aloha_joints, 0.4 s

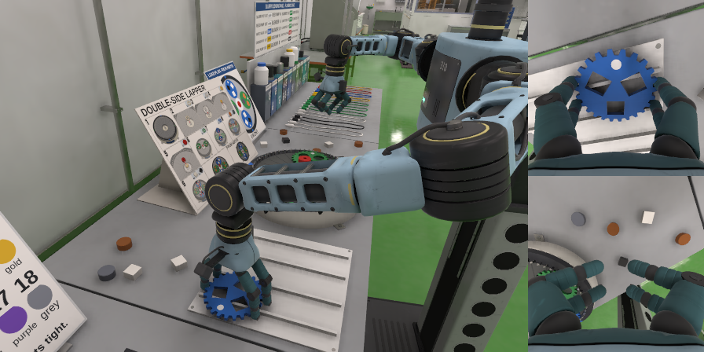R joints 73 88 -70 134 -89 92 2, 341 -310 153, 0 0 -100, -72 -69 0, 26, tips 19 -21 109, 19 21 109, -19 21 109, -19 -21 109. L joints 84 63 -104 84 -91 70 -2, 496 391 17, 0 0 -100, 92 -39 0, 100, tips 18 58 132, 19 -58 132, -19 -59 132, -19 59 132. Torso joints 681. Base. Camera 376 834 503, 14 -87 -47, -98 -17 3
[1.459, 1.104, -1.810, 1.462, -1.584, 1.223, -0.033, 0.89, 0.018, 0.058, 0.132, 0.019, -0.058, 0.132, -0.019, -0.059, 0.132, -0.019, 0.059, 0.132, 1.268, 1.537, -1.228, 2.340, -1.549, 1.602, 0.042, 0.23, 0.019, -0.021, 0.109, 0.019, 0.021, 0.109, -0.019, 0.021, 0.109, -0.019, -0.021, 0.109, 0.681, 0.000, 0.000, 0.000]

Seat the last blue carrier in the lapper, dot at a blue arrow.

[1.528, 1.086, -1.774, 1.567, -1.589, 1.325, -0.021, 0.75, 0.018, 0.045, 0.134, 0.019, -0.037, 0.135, -0.019, -0.037, 0.135, -0.019, 0.036, 0.135, 1.268, 1.538, -1.229, 2.339, -1.549, 1.602, 0.040, 0.23, 0.019, -0.021, 0.109, 0.019, 0.021, 0.109, -0.019, 0.020, 0.109, -0.019, -0.021, 0.109, 0.681, 0.000, 0.000, 0.000]
